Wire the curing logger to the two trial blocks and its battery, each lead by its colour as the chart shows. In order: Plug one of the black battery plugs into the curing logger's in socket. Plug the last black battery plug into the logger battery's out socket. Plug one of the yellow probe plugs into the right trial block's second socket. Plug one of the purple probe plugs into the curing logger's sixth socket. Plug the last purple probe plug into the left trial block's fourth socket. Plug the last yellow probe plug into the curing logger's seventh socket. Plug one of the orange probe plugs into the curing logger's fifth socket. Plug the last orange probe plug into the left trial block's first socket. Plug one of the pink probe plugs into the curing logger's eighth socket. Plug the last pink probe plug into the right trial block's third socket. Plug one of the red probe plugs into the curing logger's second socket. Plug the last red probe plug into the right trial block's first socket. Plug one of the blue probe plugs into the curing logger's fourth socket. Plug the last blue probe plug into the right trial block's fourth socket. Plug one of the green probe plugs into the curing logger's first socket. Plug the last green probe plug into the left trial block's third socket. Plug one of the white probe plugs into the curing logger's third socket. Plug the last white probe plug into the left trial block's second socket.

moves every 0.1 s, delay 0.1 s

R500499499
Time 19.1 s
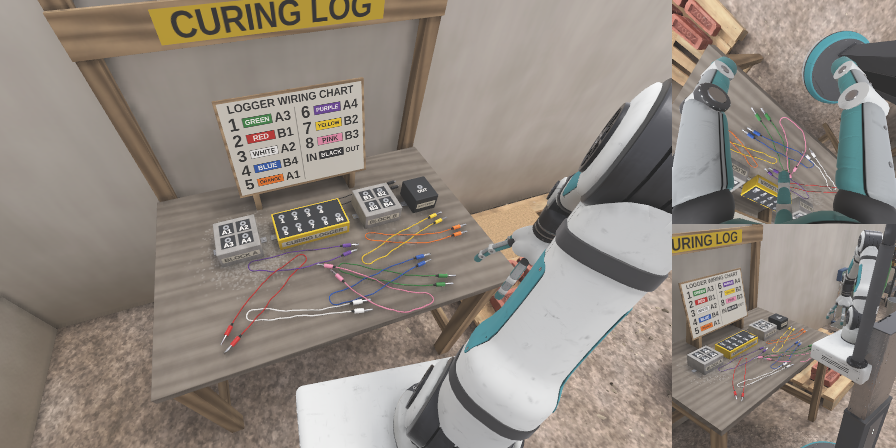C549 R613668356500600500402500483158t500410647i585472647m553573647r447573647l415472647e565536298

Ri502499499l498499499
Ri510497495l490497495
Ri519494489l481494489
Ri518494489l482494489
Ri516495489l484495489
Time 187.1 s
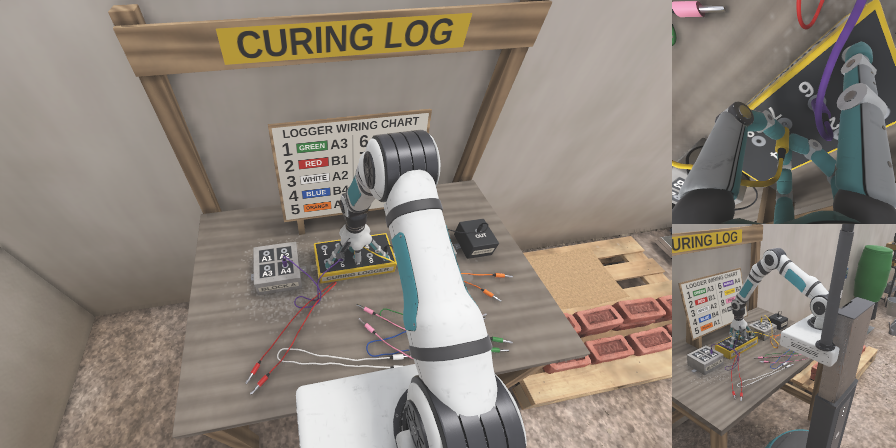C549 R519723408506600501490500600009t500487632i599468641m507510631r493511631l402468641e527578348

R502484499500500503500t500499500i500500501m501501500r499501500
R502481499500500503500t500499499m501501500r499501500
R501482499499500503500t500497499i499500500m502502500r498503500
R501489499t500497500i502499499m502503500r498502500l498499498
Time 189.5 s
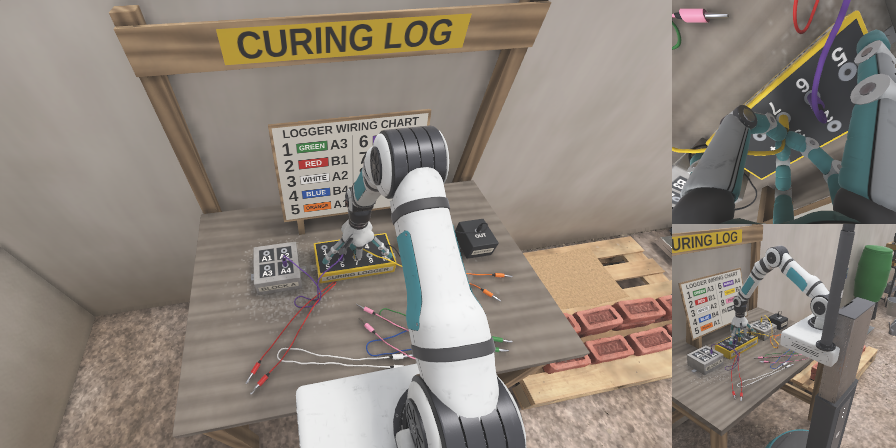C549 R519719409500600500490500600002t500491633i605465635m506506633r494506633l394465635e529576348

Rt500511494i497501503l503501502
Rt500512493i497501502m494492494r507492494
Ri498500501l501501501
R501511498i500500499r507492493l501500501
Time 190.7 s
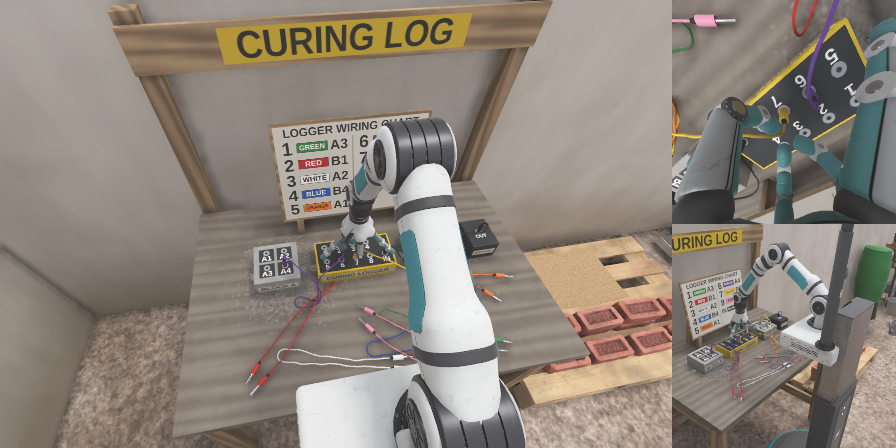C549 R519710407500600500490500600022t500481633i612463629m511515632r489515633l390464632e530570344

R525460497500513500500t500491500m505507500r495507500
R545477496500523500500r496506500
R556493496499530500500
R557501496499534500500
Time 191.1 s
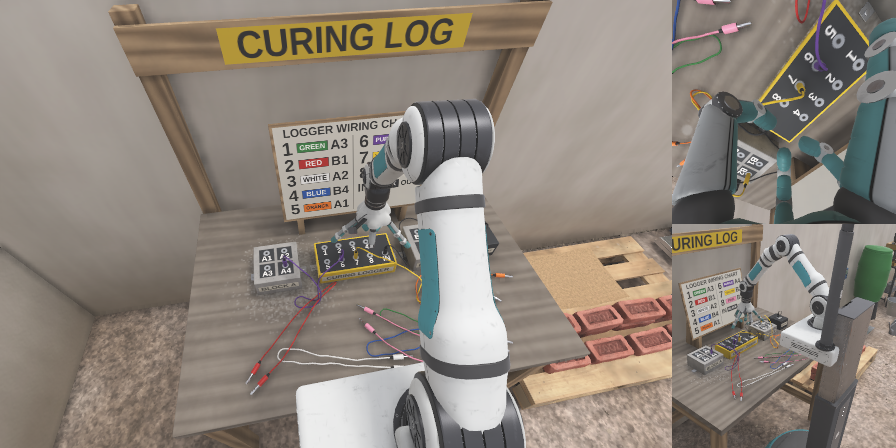C549 R532696407500600500515500599038t500473633i613463629m516521632r484522633l389464631e536559337

R554505496500535500500
R550505496500535500500t500503500m499499500r501498500l498499498
R548504495500534500500t500506500m497496500r503496500
R546504496500534499500r503496500
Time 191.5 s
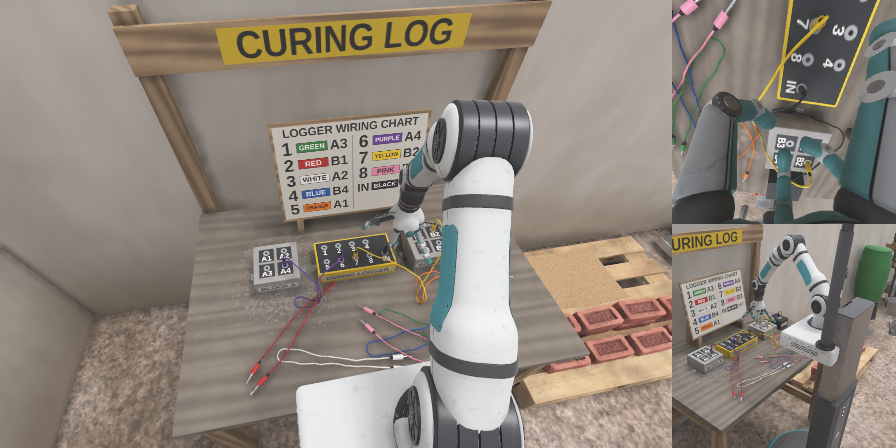C549 R555698405499600500563501577038t500474633i613463629m516522632r484522633l389464631e547559337

R544504496500535499500t500504500m497496500r503496500
R542504496500535499500t500502499i500500501m499498499r501498499
R541504496500535500500t500506496i497501503m497496497r503495496l501500501
R541503497500535500500t500500499i500500501m500499499r501499499l498499498
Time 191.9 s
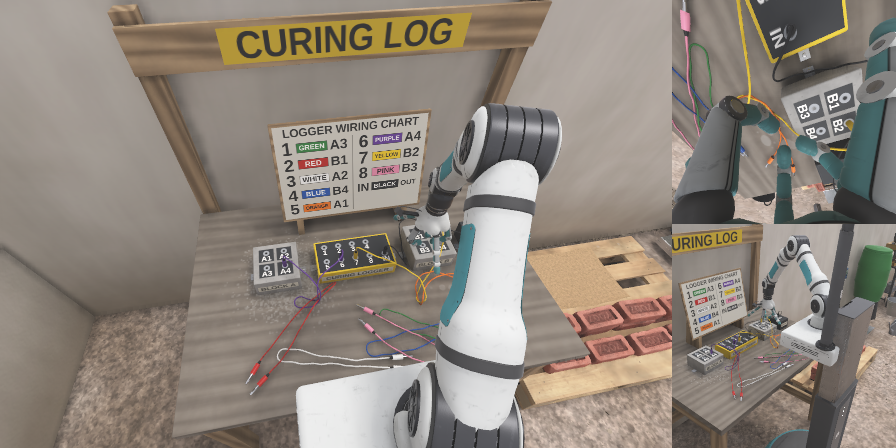C549 R574700403500600499594500535027t500479632i613463629m513518632r487518632l389464631e557561337

R541503497500535499500t500503499i497501503m498497499r502497499l500500499
R540504496500534499500t500498502i501500499m501501502r499501502l498500498
R540503496500534499500l498500498
R541503496500535500500i503499497
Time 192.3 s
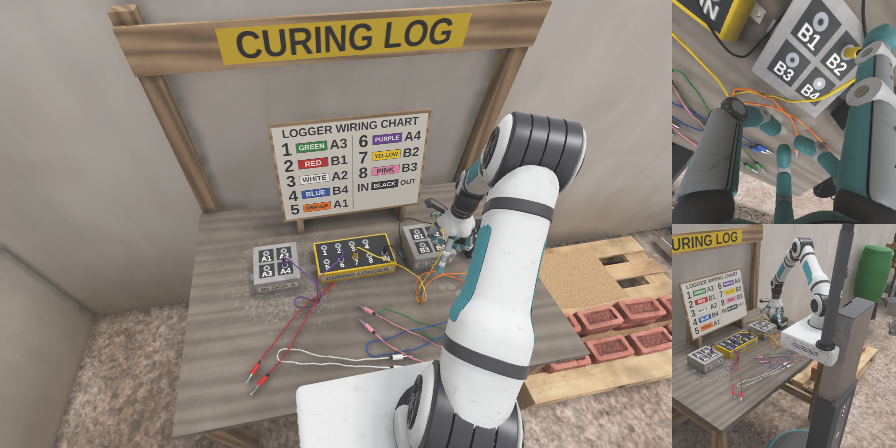C549 R591702402500600499598500483023t500481631i610464632m512516632r488516632l391465632e566565337

R541504496501535500500t500499501i504499496
R542504496501535499500
R543504496500535499500
R545503496500535500500
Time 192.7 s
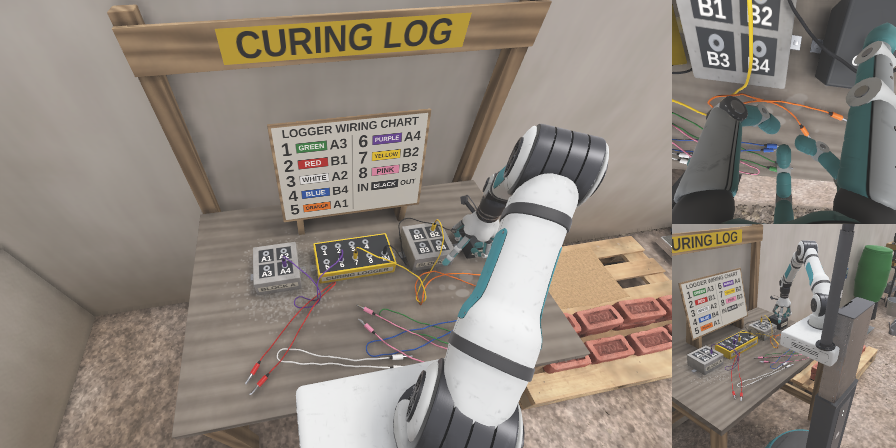C549 R610704401500600500576500435026t500479633i611464631m513517633r488516632l390465632e575569336

R548504495500534500500
R550505495500534499500
R550512496500534499500
R547521496500532499500
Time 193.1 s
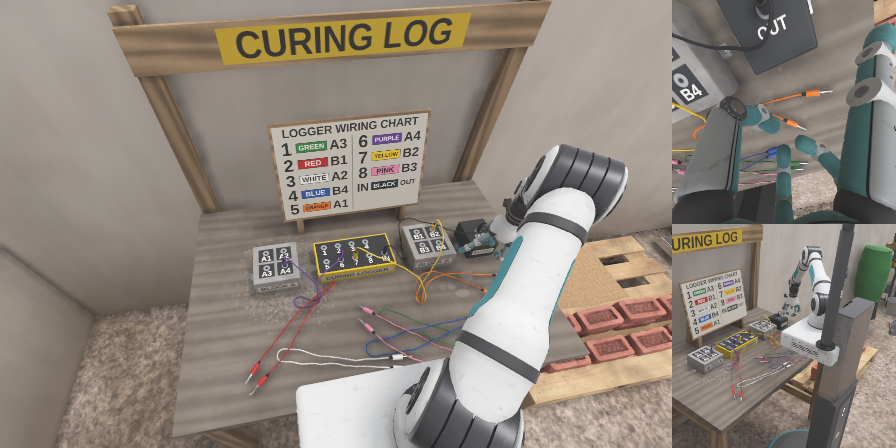C549 R628706399499600500539500408026t500479633i611464631m513517633r488516632l390465632e585577335

R530534497500526499500
R512541498500519499500
R501529499501510499500
R499511499501504499500
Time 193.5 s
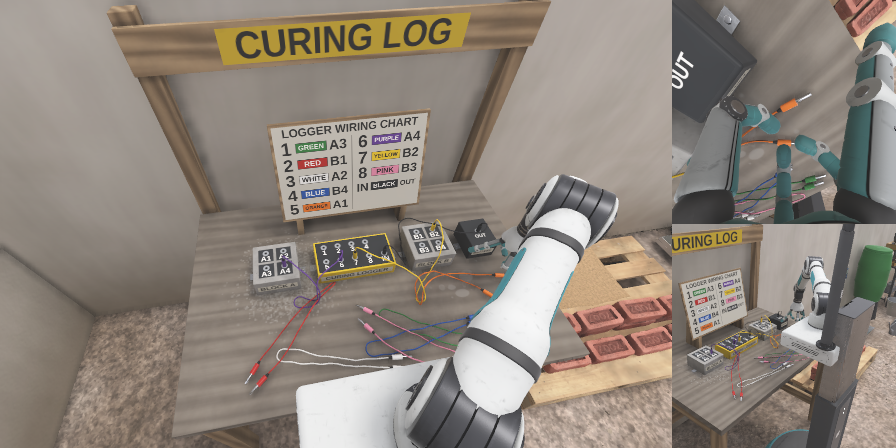C549 R642722398499600499498499400026t500479633i611464631m513517633r488516632l390465632e593593336

hold
hold
hold
hold
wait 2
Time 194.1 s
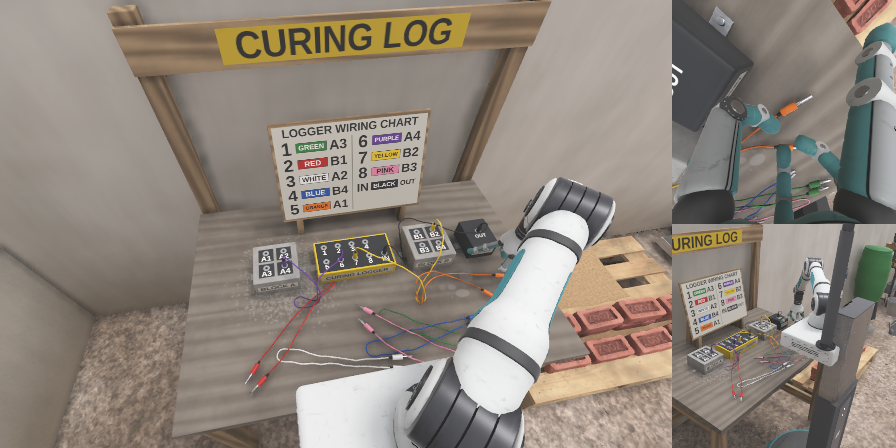C549 R642723398500600500496500400026t500479633i611464631m513517633r488516632l390465632e594594337

R498498499
R497498499
hold
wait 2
R501513496500502500500
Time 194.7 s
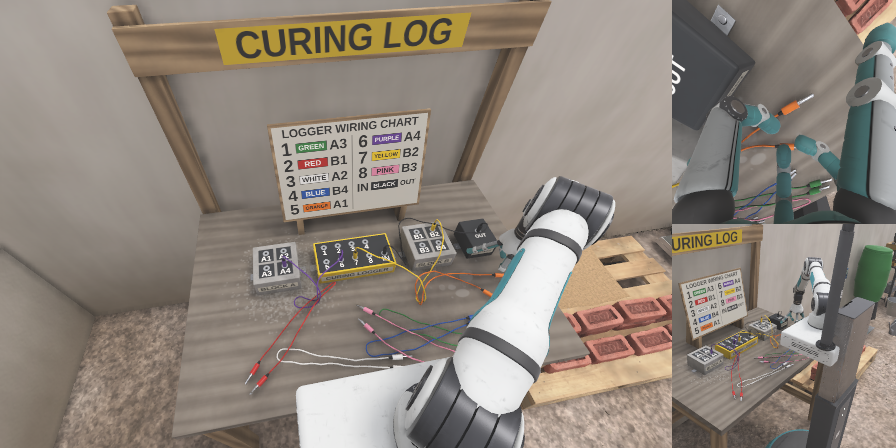C549 R642723398500600500496500400026t500479633i611464631m513517633r488516632l390465632e594594337

R503527494500503500500
R503532494500504500500l496498496
R503527496501504500500
R501523496l497499497
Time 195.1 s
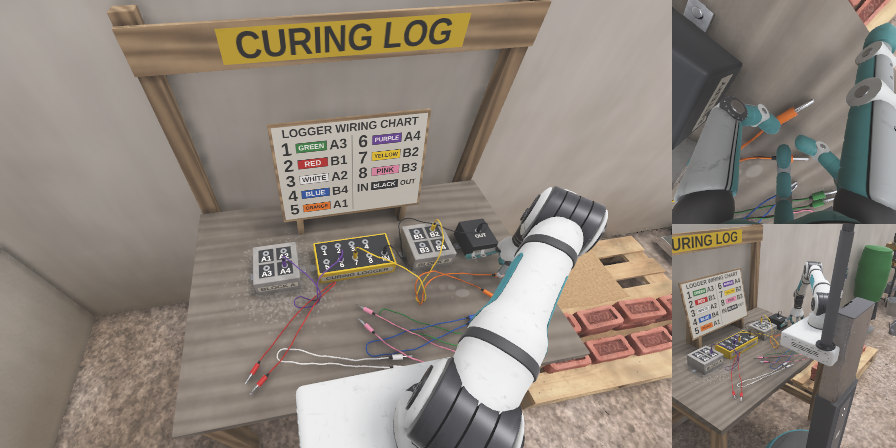C549 R643732397500600500492500400026t500479633i611464631m513517633r488516632l389464631e595601338

R500519497l499500499
R499513499
R499508499
R499504499l498499498
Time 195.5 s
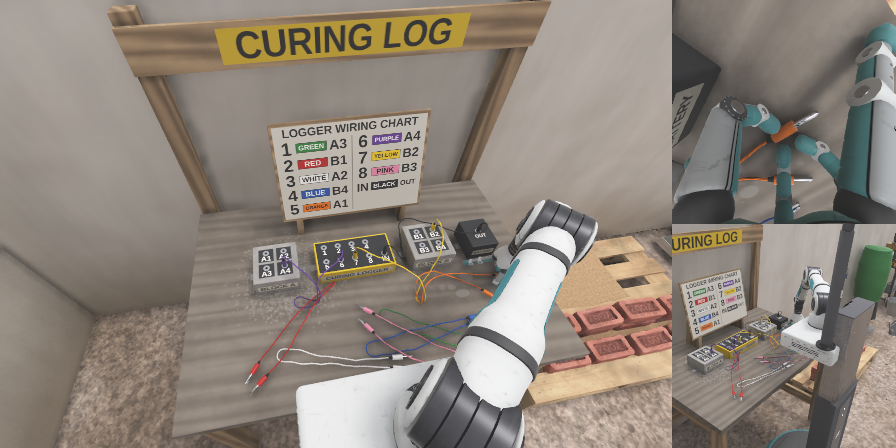C549 R643741396500600500490500400026t500479633i611464631m513517633r488516632l388464630e596609338

R499502499
hold
R499500499l500500499
Rt500502500i502499498m499499500r501499500
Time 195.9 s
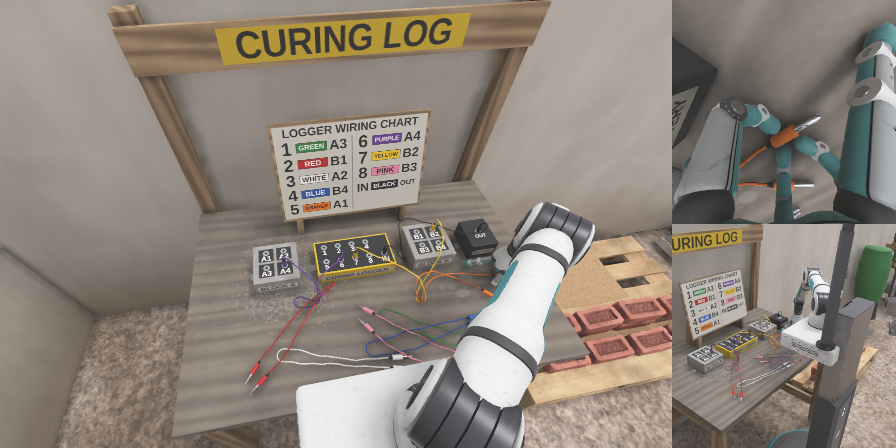C549 R644743396500600500490500400026t500479633i611464631m512517632r488516632l387463629e597610338

Rt500505500m497496500r503496500
hold
Rt500505500m497496500r503496500
Rt500504500m497496500r503496500
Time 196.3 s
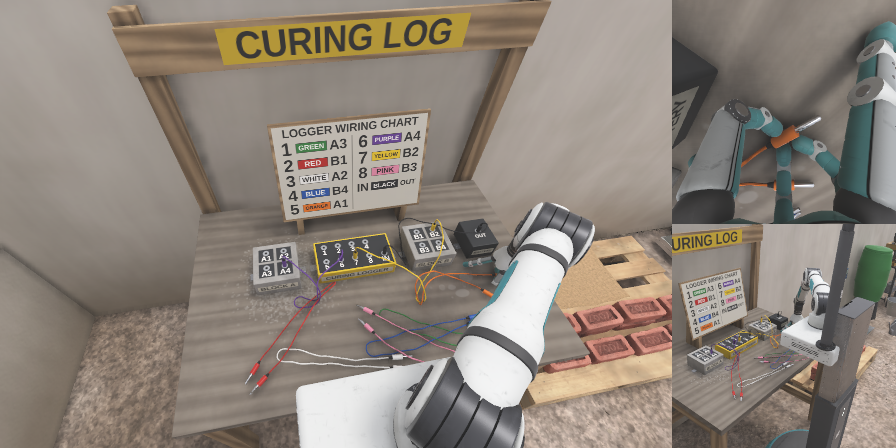C549 R644743396500600500490500400017t500484632i611464631m510514632r490513632l391465633e597610338

Rt500500501m497496500r501499500
Rt500501499m500499499
Rt500504497i499500500m499498498r502498498l498499498
Rt500506495i496501503m498497496r503496496l501500501
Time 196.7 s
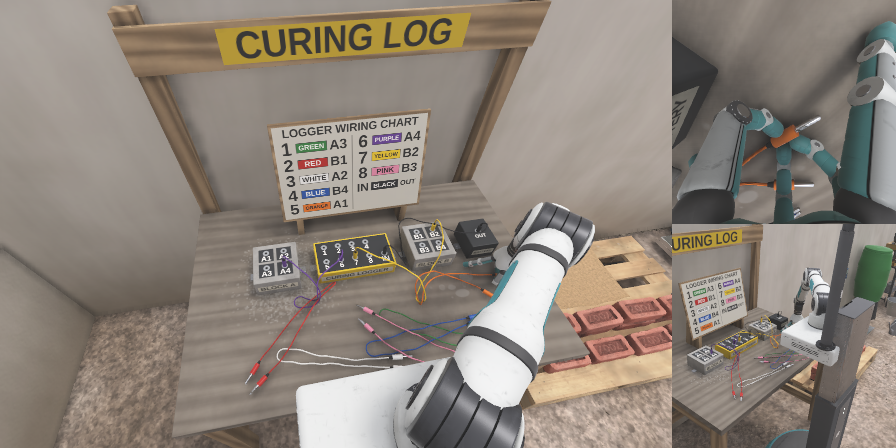C549 R644743396500600500490500400014t500485633i611464631m509512632r491512633l391465633e597610338

Rt500506495i494502505m497496496r503495496l504501503
Rt500506496i494502505l506502505
Ri494502505l507502505
Ri494502504
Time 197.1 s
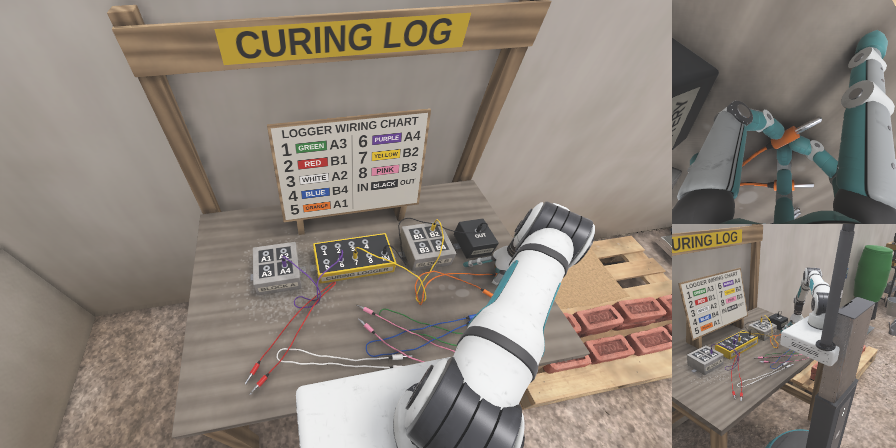C549 R644742397500600501490501400012t500486631i606466635m508512631r492512631l393465635e597610338

Rl506502505
hold
R499499498i494502504r502495497l506502505
R499489498
